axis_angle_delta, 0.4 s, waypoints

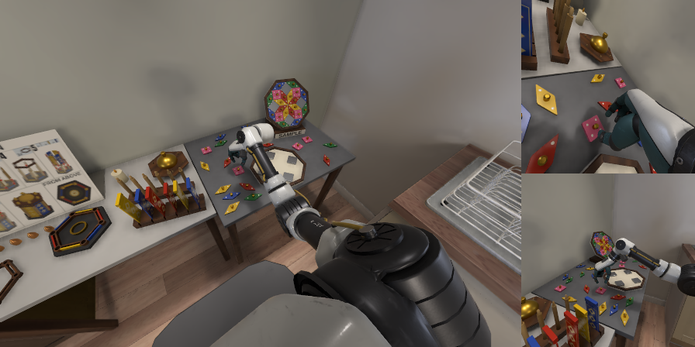R 598 -278 849, 3 2 -100, 88 48 3, 17, tips 15 25 124, 15 69 125, 6 43 74, -10 40 66, -21 39 59. Base. Camera 79 -47 1433, 53 -37 -76, -55 -84 2

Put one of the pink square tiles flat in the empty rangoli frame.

position: 0.3 0.2 -1.9; rotation: -0.28 -0.93 -0.22 0.3; gripper: 1.7; thumb: 0.0 -0.1 0.0; index: 0.0 0.0 -0.1; middle: 0.0 0.0 -0.1; ring: 0.0 0.0 -0.1; little: -0.1 0.0 -0.1
